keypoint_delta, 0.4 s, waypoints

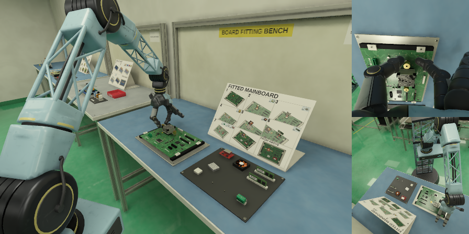R -97 471 983, 0 100 -1, 77 0 64, 26, tips 0 -27 176, 30 125 157, 0 22 178, -30 123 158. Base. Camera 527, -2 41 91, 100 5 0

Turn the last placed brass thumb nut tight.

R494499468510500511492500495t500503500i500500500m500500500r500502498 B500500500
